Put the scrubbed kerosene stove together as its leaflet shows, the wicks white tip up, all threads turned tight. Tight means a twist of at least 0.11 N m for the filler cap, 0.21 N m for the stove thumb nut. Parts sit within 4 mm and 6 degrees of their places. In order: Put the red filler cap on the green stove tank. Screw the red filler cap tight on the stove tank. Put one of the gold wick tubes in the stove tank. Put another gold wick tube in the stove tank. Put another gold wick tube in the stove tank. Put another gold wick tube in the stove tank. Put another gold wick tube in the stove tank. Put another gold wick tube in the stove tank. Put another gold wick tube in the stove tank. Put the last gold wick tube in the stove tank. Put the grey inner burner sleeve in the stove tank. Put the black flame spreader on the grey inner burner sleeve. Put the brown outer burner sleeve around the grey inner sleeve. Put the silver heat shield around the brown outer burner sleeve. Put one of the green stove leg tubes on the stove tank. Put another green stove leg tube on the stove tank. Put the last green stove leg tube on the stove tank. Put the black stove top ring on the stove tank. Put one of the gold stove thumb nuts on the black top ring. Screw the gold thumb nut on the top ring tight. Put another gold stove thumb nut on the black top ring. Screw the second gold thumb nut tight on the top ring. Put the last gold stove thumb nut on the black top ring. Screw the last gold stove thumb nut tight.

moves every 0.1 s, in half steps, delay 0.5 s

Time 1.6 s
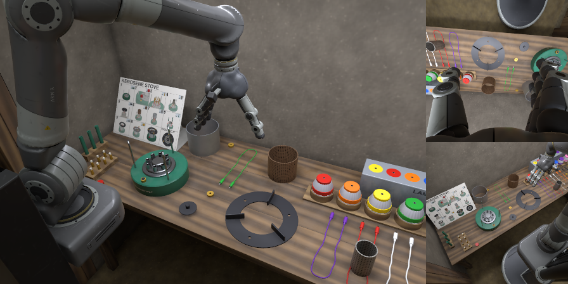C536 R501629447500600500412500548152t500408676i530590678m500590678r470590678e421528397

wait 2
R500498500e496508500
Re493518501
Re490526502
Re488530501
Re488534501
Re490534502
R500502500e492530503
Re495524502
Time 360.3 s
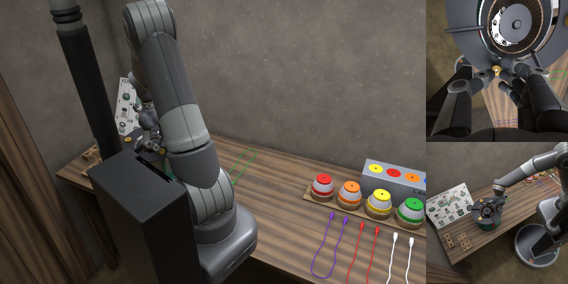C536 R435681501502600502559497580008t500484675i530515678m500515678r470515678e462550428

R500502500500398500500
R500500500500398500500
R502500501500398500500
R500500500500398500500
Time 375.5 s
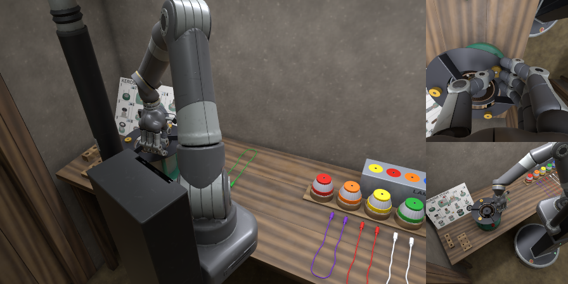C536 R434683500499600498455498411007t500483676i530515678m500514677r470515678e479553438

R504514502501608498500e465498489
R504514502499608497500t500500501m500503503
R505514503498608499500
R506514501500606500500m500504503
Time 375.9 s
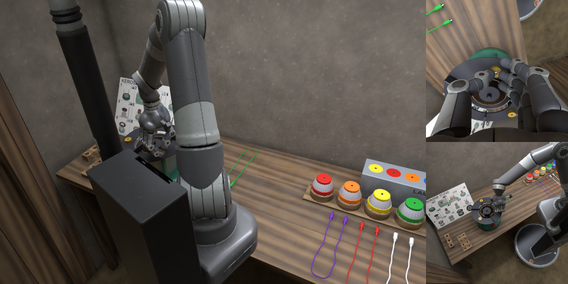C536 R434683500498600499414497450006t500484675i530515678m500513677r470515678e477552436

R507514499499606497500
R505514498499606497500
R504514500498608499500m500504503
R505516498498606499500
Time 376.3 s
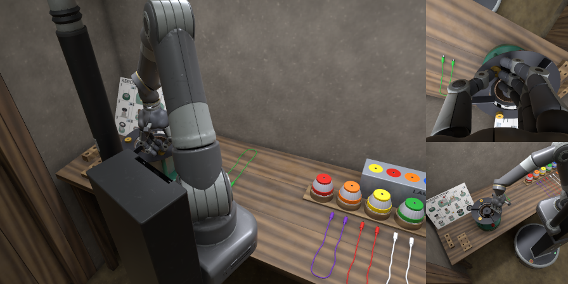C536 R434683500498600501404497527006t500483676i530515678m500513678r470515678e471551433

R505520498498606499500m500505503
R504524497496608498500e460510500
R504528496496610498500m500506503
R503534495496610498500
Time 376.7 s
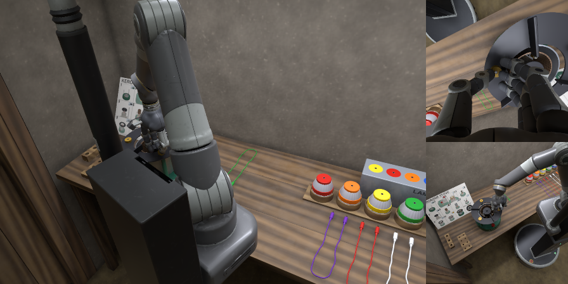C536 R434683501498600503451497587006t500483676i530515678m500513678r470515678e466550431

R503540495497610501500m500507504
R502544496497612501500t500499500
R500548496496614500500t500499500m500507505
R499550493496612500500
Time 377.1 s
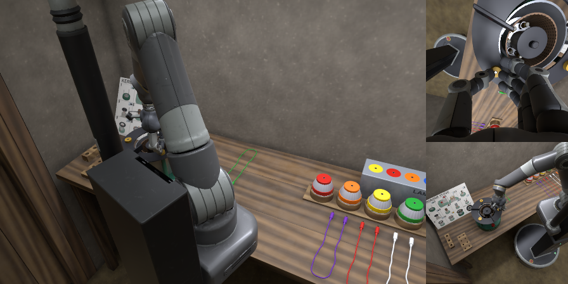C536 R434683501500600503528497596006t500483676i530515678m500513677r470515678e461550429

R500550491496612500500m500506504
R497550487496600500500t500502500i500499500m500503503r500498500
R496548489496558498500t500505499i500497499m500501502r500496499e462522508
R496548489496520498500t500508498i500495498m500498502r500495498e472518511
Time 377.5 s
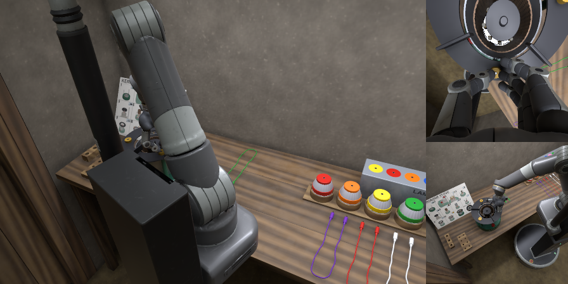C536 R435683501501600503584498554005t500484675i530515678m500513676r470515678e454551427

Rt500508498r500495498
Rt500508498i500497499
Rm500496502
hold
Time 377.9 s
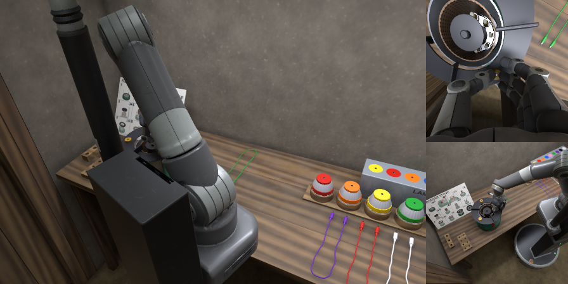C536 R435684502501600501598499478004t500485674i530515678m500513674r470515678e448553426

hold
R500526487t500505498i500501500m500497502r500502500
R500506487t500497500i500507501m500503503r500508501
R499496488t500489502i500514502m500510504r500514502
R500488491t500486502i500514502m500513503r500515502
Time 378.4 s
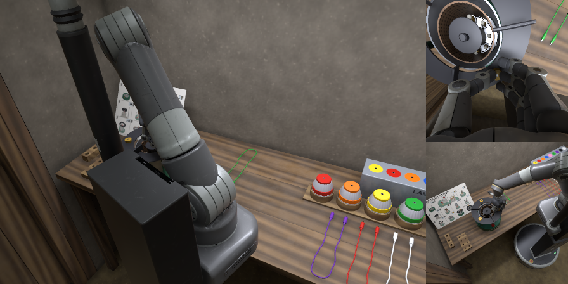C536 R435684502502600501596499472004t500487673i530509676m500515674r470509676e446554425

Rt500488502i500510501m500513502r500510501
Rm500505500
Rm500501500
R500500500
